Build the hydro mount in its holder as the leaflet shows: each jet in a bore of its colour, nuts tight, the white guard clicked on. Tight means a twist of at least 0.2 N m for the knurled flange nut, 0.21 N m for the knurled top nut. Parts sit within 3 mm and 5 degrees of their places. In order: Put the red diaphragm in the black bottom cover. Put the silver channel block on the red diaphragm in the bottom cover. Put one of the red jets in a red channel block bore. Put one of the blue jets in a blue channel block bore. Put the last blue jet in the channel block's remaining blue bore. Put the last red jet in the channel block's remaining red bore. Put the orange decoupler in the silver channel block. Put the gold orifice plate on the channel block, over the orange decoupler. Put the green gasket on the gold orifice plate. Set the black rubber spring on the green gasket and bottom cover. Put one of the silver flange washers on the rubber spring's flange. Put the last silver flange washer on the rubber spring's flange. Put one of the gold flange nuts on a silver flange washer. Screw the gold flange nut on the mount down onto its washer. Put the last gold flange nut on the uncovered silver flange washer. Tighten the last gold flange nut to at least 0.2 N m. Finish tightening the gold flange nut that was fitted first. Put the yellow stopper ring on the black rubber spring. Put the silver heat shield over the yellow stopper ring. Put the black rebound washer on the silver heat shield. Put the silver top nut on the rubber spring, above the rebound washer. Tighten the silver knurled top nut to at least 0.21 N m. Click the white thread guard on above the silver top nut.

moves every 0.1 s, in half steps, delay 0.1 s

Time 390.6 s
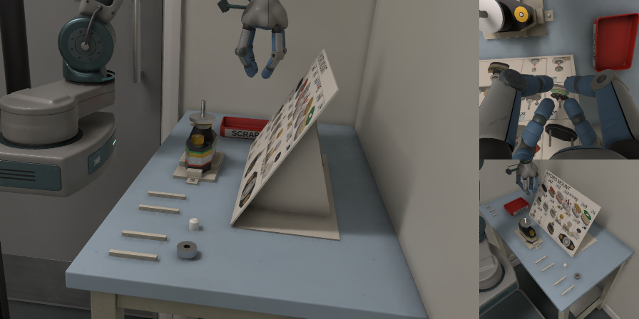C521 R519552536499600499582501558029t500476658i523500657m500524658r477500657e452482522

R581484574
R580488573501502499500
R571502564
R559524552501502499500e571538509
R542558534e550522499
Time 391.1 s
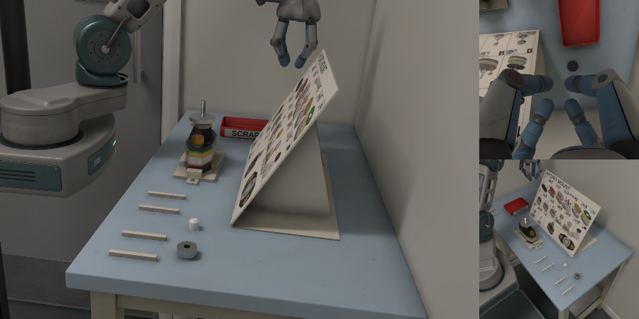C521 R538550554499600500582501557029t500476658i524500657m500524658r476500657e474494528

R528590523e530514499
R518608516
R514612511
R514610511
R514606511
